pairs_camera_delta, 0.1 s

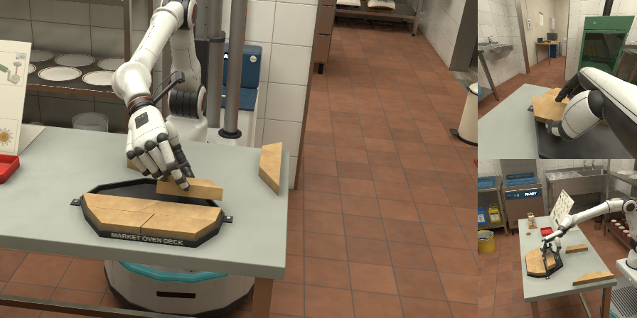R -121 45 1328, 52 84 16, -7 23 -97, 30, tips 21 31 176, 21 102 178, 9 64 89, -14 61 80, -31 59 72. Base. Camera 730, 7 -89 -46

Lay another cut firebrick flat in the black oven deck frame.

position x=-1 y=+13 z=+1 rotation rx=-0.5 ry=+0.4 rz=+0.0 grip=-15 thumb thumb_x=+2 thumb_y=+22 thumb_z=-5 index index_x=+3 index_y=-22 index_z=-5 middle middle_x=+0 middle_y=+0 middle_z=+0 ring ring_x=+0 ring_y=+0 ring_z=+0 little little_x=+1 little_y=-1 little_z=+0 | base forward=+0 left=+0 turn_left=+0.0
